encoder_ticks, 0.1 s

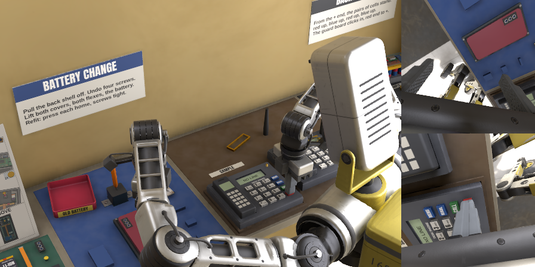R joints 116 37 -106 135 -75 76 23, 281 -106 48, 1 0 -100, -94 35 -1, 0. L joints 132 56 -110 100 -65 101 -110, 408 280 186, 0 0 -100, 45 -89 0, 110. Torso joints 223. Base. Camera -405 1052 1235, 52 -61 -60, -77 -64 -1
3368,2473,845,3581,1195,2917,2310,0,3546,2684,797,3189,1308,3196,791,110,223,0,0,2048

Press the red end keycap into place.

3378,2473,847,3575,1213,2920,2301,0,3550,2682,799,3185,1311,3201,790,110,220,0,0,2048
